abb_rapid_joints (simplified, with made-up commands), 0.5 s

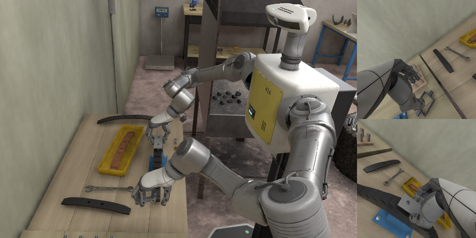R joints 28 58 -35 135 -149 94 -111, 467 -227 161, 0 0 -100, 99 -16 0, 31, tips 15 26 134, 26 73 135, 7 74 135, -11 73 132. L joints 73 72 -95 139 30 -63 92, 542 195 233, 0 0 -100, -98 18 0, 50, tips 13 -17 134, 26 -84 135, 7 -84 135, -11 -44 72. Torso joints 814. Base. Camera 624 850 939, -19 -83 -52, -98 19 5
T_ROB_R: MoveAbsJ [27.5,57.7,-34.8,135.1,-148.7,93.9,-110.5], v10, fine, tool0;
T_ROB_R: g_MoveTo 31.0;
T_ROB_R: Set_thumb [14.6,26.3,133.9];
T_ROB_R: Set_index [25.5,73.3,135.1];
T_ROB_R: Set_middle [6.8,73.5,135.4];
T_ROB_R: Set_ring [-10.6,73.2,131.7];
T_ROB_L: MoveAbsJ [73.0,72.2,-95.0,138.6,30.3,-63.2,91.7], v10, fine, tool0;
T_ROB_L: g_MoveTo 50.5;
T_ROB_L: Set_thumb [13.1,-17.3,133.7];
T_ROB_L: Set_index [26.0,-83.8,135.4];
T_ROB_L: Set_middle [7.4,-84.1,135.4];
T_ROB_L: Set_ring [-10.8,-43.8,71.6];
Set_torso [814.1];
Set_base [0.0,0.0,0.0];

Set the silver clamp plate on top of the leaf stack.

T_ROB_R: MoveAbsJ [26.8,57.6,-35.6,134.5,-149.9,92.8,-110.5], v20, fine, tool0;
T_ROB_R: g_MoveTo 16.3;
T_ROB_R: Set_thumb [17.6,69.3,114.9];
T_ROB_R: Set_index [22.6,48.1,126.1];
T_ROB_R: Set_middle [6.2,60.4,131.0];
T_ROB_R: Set_ring [-11.2,65.5,129.4];
T_ROB_L: Set_thumb [12.5,-16.6,133.8];
T_ROB_L: Set_index [26.2,-84.4,135.4];
T_ROB_L: Set_middle [7.2,-84.8,135.4];
T_ROB_L: Set_ring [-10.8,-43.8,71.5];
Set_base [0.0,-0.1,0.0];
